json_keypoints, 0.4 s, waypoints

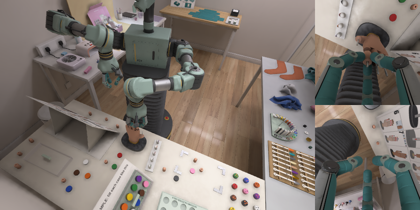R 425 -109 321, -1 0 -100, 32 -95 0, 23, tips 0 -19 146, 17 9 146, -17 10 146. L 567 56 204, 1 -2 -100, 70 -72 2, 13, tips 0 14 147, 13 -6 146, -13 -7 146. Base. Camera 1009 195 844, -68 -7 -73, -16 99 6
{"right": {"points": [425.9, -108.3, 441.2, 418.4, -88.5, 321.1, 432.0, -129.2, 321.2], "thumb": [0.0, -19.1, 146.5], "index": [16.9, 9.3, 146.4], "middle": [-17.1, 10.2, 146.2]}, "left": {"points": [565.9, 57.8, 324.4, 578.0, 44.0, 204.7, 555.2, 67.3, 204.1], "thumb": [0.0, 14.3, 146.6], "index": [12.6, -6.3, 146.4], "middle": [-12.6, -7.1, 146.4]}, "base": [0.0, 0.0, 0.000]}

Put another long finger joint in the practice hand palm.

{"right": {"points": [425.6, -107.8, 441.7, 418.2, -88.3, 321.6, 431.6, -128.7, 321.8], "thumb": [0.0, -18.7, 146.5], "index": [16.3, 9.7, 145.6], "middle": [-17.1, 10.3, 146.1]}, "left": {"points": [566.8, 57.6, 310.1, 578.9, 43.9, 190.3, 555.4, 67.9, 189.9], "thumb": [0.0, 16.4, 146.7], "index": [13.6, -6.7, 146.6], "middle": [-14.1, -7.9, 146.7]}, "base": [0.4, 0.3, 0.000]}
